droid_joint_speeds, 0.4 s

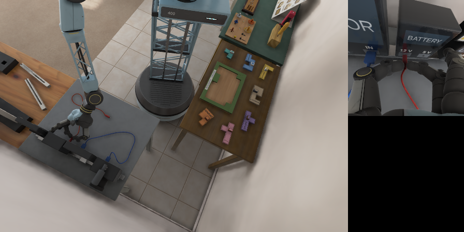R joints 63 83 30 91 1 -38 40, 732 -537 55, 66 -45 -61, -45 -88 16, 4, tips 0 -16 158, 30 95 177, 0 11 161, -30 94 177. Torso joints 747. Base. Camera 988 -112 1113, -37 11 -92, -3 99 13

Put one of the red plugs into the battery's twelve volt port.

[-0.01, 0.00, 0.00, -0.02, 0.01, 0.02, 0.00, 1.00, 0.000, 0.000, 0.000, 0.000, 0.000, 0.000, 0.000, 0.000, 0.000, 0.000, 0.000, 0.000, 0.000, 0.000, 0.000, 0.000]
